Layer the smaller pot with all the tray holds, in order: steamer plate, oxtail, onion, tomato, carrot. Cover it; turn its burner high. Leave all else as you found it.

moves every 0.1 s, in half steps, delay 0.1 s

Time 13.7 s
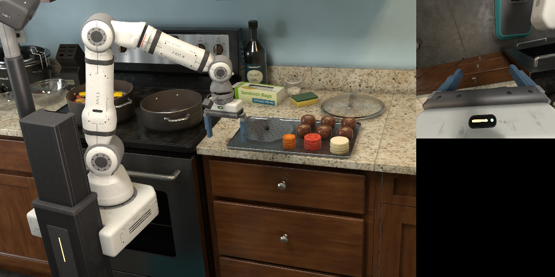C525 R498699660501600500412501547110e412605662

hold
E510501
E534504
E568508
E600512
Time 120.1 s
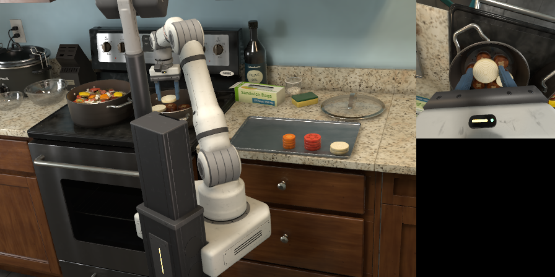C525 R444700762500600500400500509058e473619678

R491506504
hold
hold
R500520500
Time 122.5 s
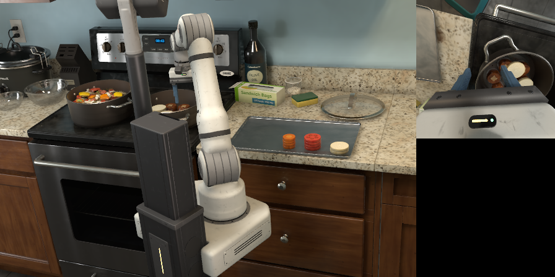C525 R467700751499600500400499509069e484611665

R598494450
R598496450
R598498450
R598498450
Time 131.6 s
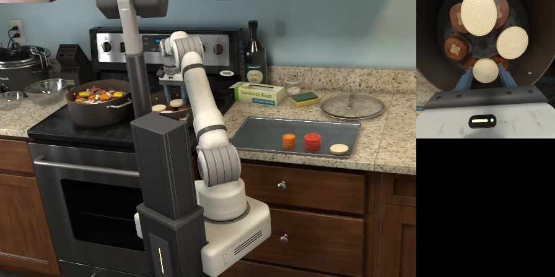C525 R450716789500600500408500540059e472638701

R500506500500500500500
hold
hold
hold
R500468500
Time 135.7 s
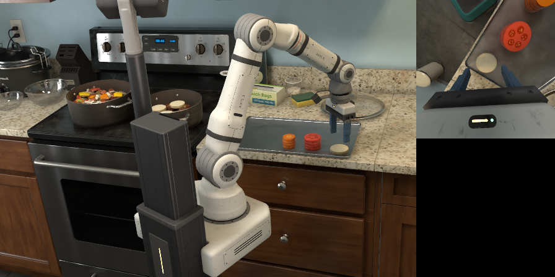C525 R594719686500600500467500594072e525612647

hold
hold
hold
R497522503
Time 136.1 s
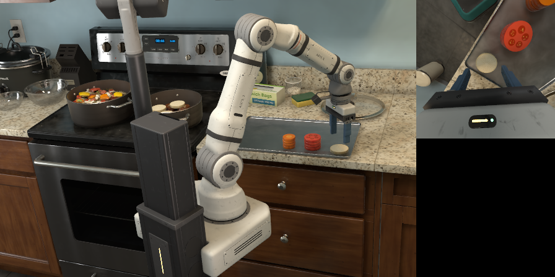C525 R594719686500600500466500594072e525612647

R495546503
R495556503498500501500
R498546501
R498526501
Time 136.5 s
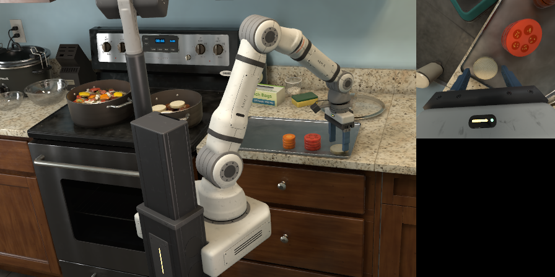C525 R593728687500600499466500594072e528614649

R500510500
hold
R499498498499500498486
hold
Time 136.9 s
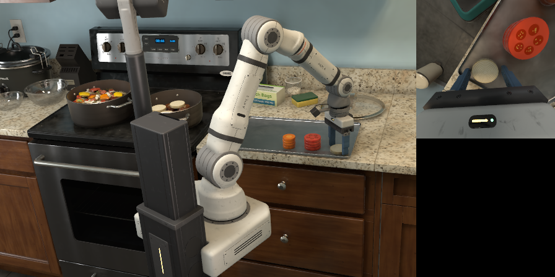C525 R593731687500600499466501594072e530615650

R500500500
hold
hold
R500500500
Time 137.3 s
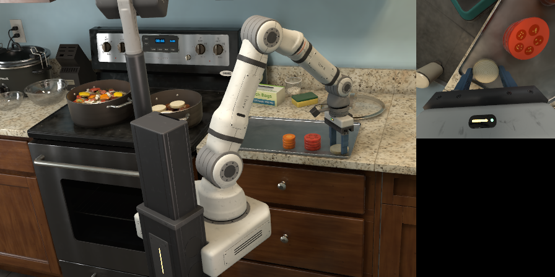C525 R593730687501600499466501594059e530614650

hold
R500500500500500500496
R500500500500500500490
hold
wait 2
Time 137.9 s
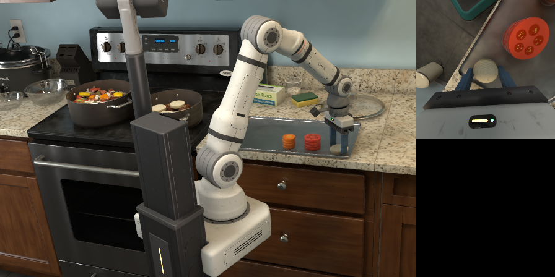C525 R593730687501600499466501594057e530614650

R500500500501500502503
hold
hold
hold
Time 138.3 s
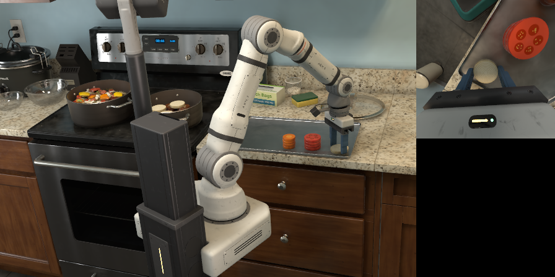C525 R593730687500600499466501594059e530615650

hold
R498472501500500500497
R497442503
R484416510501498498508
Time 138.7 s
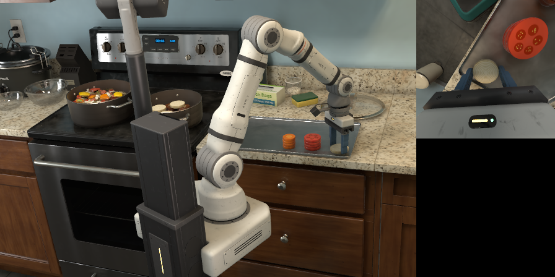C525 R593727687500600499466501594059e527613649

R468408521500496500500
R448414532500492500500
R433428542500490500500
R422444549500488500500
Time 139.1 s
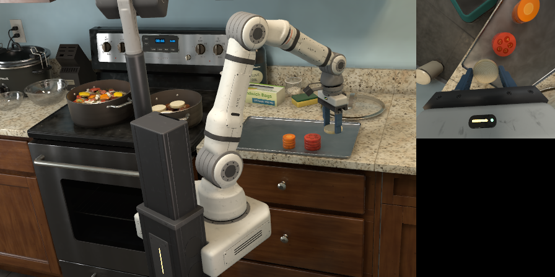C525 R584709692501600500463501593059e514608645

R417456553501488502500
R413466556501486502500
R412472558501486502500
R408480559501486502500
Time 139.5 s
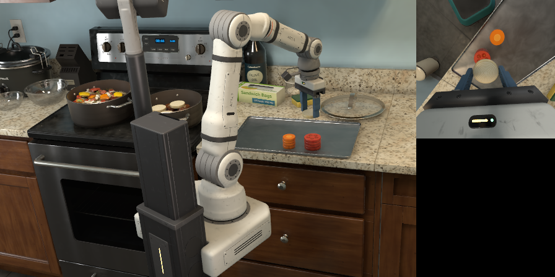C525 R569700702501600500455501589059e506606643

R407486557501486502500
R407490557501486502500
R408492559500486500500
R408496559500486500500
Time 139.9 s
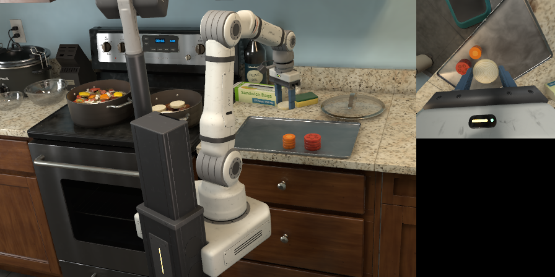C525 R547696716501600500445501584059e500605643

R406498560501486502500
R406500560501486502500
R408502559501486502500
R408502559501486502500
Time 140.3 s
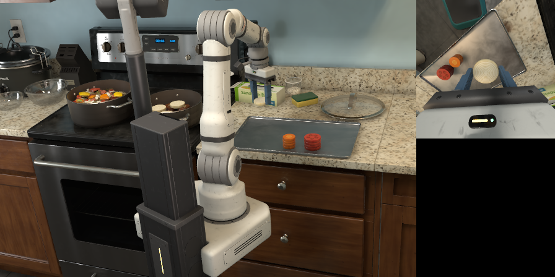C525 R529696727501600499438501578059e498606646

R408502559501486502500
R406502562501486502500
R406504562500486500500
R406504562502486499500
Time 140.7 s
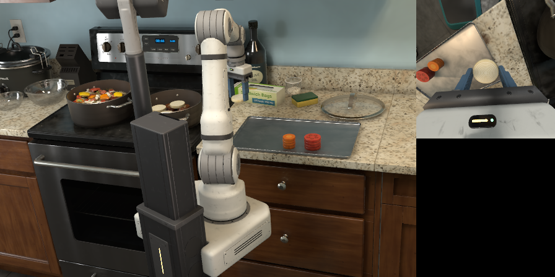C525 R510696739501600499430501571059e495607653

R406504560502486501500
R408504559501486502500
R408506559501486502500
R406508562501486502500
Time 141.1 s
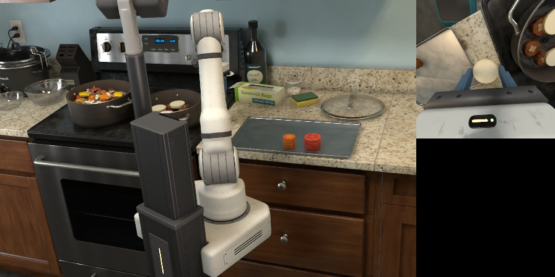C525 R490696752501600500423501564059e490610664

R408508559500486500500
R408512559500486500500
R413516556501488502500
R431522545501490502500
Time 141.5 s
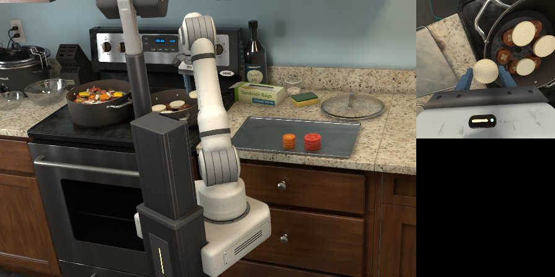C525 R470698765501600499417501555059e483617676

R454524531502492501500
R477516514
hold
hold
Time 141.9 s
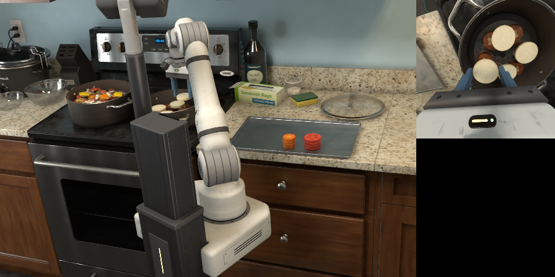C525 R459702772501600500414500551059e478622684

hold
R500520500
R500540500
R500554500
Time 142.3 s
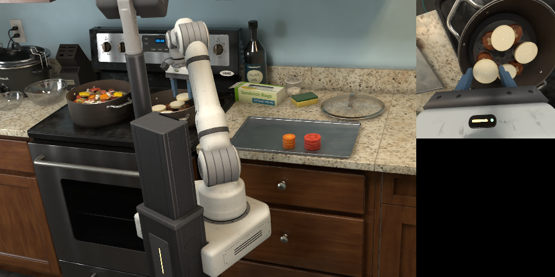C525 R459705771500600500414500551059e478622684

R500552500
R501542498
R499530498500500500510
R499518498
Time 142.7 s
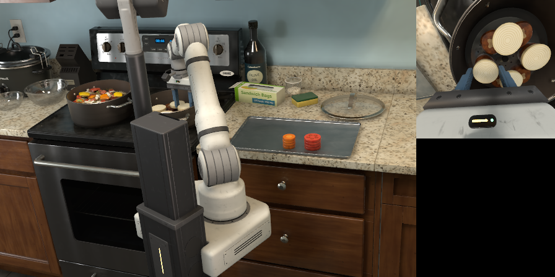C525 R459714772500600500414500551059e478624686

R500506500
hold
hold
hold
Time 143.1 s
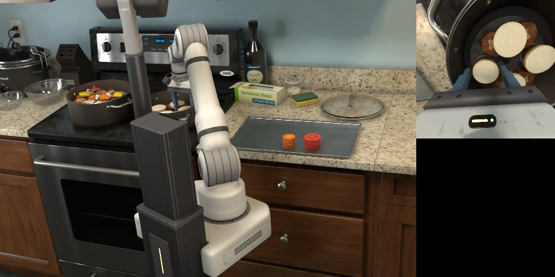C525 R459717771500600500414500551069e477624687

R500470500
R504442499
R527430483
R551436466
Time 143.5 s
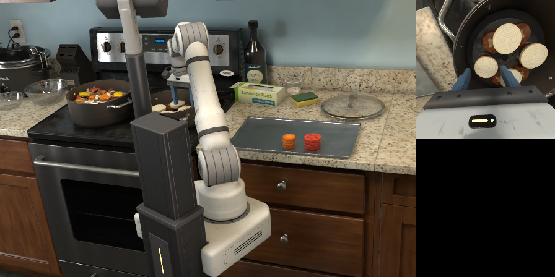C525 R461707770500600500414500551069e479621683

R574452452
R585470445
R590484441
R590488439
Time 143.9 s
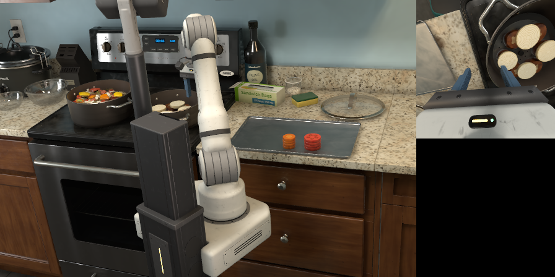C525 R476700761500600500414500551069e485615674

R590492439
R592494439
R592496441
R592496441
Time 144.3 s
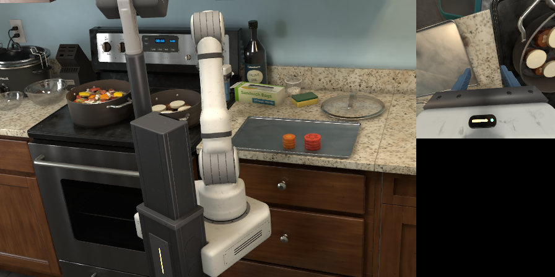C525 R496699748500600500414500551069e491610662

R592498441
R592498439
R592498439
R590500441
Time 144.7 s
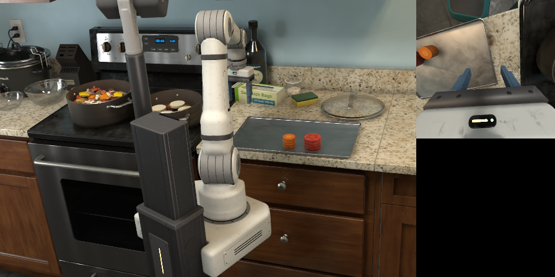C525 R518698733500600500414500551069e496606649

R592502441
R592502441
R592504441
R592506441500498500500
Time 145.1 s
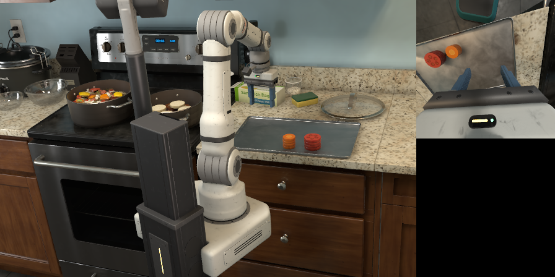C525 R535699722500600500414500551069e498605644

R592510441
R592514441
R591520443
R589526444
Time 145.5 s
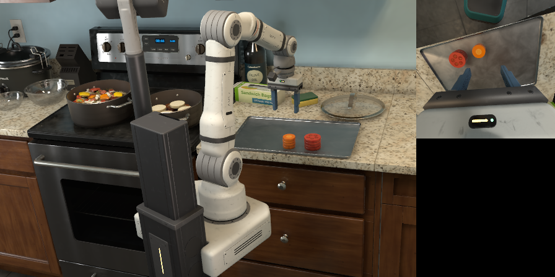C525 R554701709500600500413499550069e501605642

R583540447
R575552454
R550558468
R523552486
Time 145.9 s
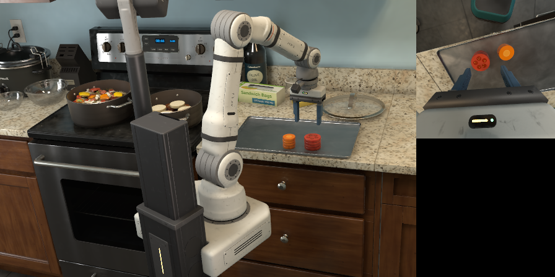C525 R571710698500600500413500550069e509607644

R507532496
hold
hold
hold
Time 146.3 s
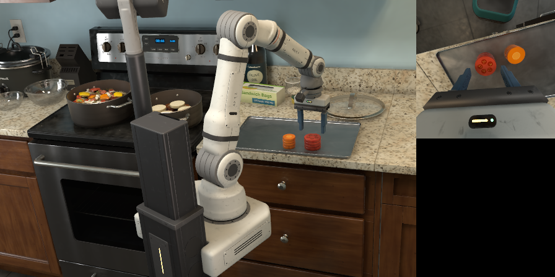C525 R572716697500600500413500550069e512608646

hold
hold
R500516500
R498532501
R500536500
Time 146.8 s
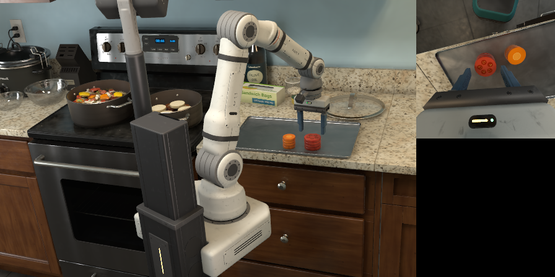C525 R572719697500600500413500550069e514609648

R500530500
R499516498
hold
R500500500
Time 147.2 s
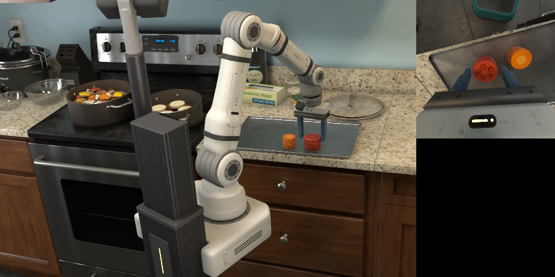C525 R572723697500600500413500550069e515609649

R500500500500500500486
hold
hold
hold
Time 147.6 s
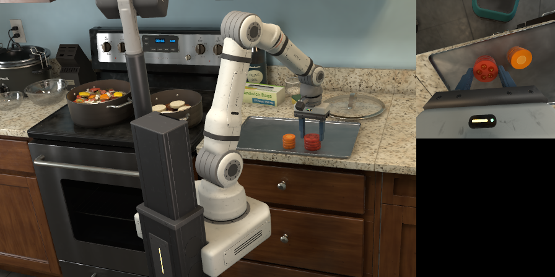C525 R572723697500600500413500550057e516609649

hold
hold
R500500500
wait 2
R498472501
R493442504
R473422515
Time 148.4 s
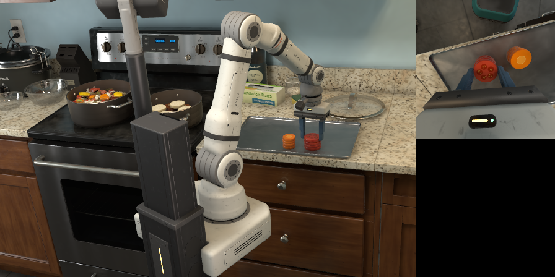C525 R572721697500600500413500550055e515609648

R452420531
R432432542
R419448548
R412462552
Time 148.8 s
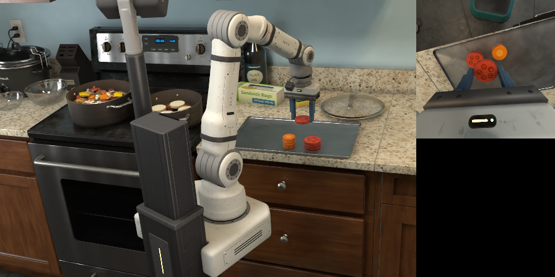C525 R561704704501600500413501550055e503606642

R409472555
R407478557
R407484557
R405488558
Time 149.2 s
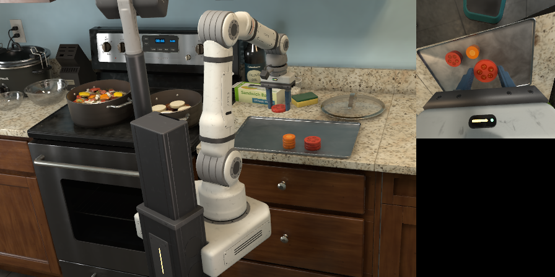C525 R544699715501600500413501550055e499605641

R405492556
R405494556
R405496558
R406498560
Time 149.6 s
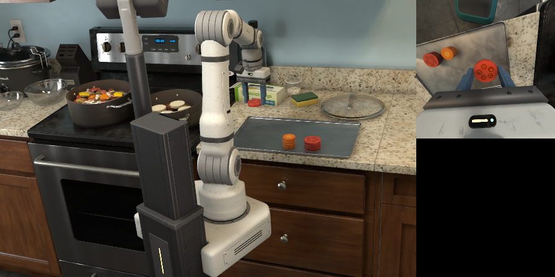C525 R524696726501600500413501550055e496605644

R405500558
R405502558
R404502558500498500500
R404502558
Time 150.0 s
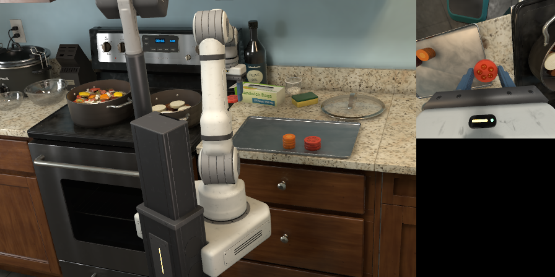C525 R501696740501600500413501550055e492607654

R405502558
R405502558
R406502560
R406504560
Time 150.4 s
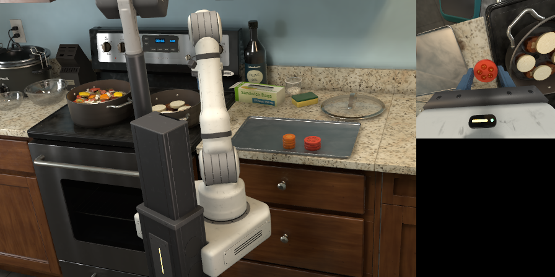C525 R483696751501600500413501549055e488610663

R405504558
R405504558
R405506558
R405508558
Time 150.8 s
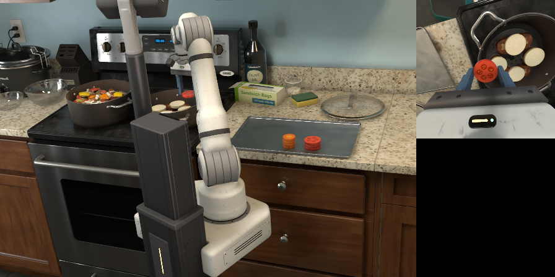C525 R463697763501600500413501549055e481616675

R405508556
R405512556
R411516554
R431522543
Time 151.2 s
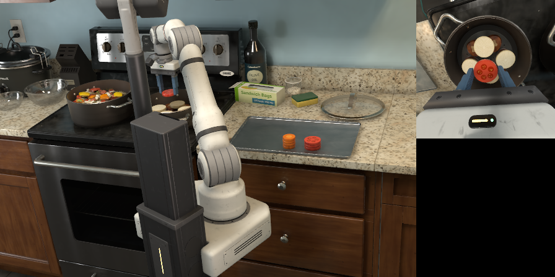C525 R443698775501600500413501549055e471627688

R454522529
R476514512
hold
hold
